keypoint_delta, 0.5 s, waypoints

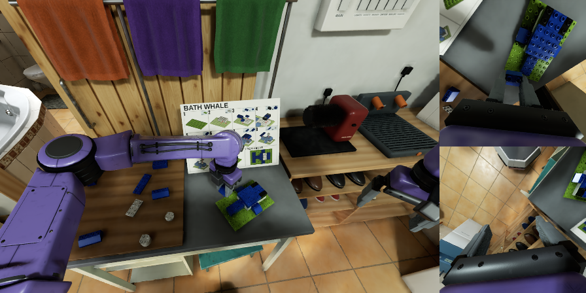R 397 402 190, 0 100 0, -82 0 57, 94. L 16 531 332, -1 100 -1, 71 0 -70, 30. Base. Camera 639, 0 70 71, 100 0 0

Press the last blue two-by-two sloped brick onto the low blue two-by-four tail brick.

R500500500 L554531485475500520524499482 B500500500
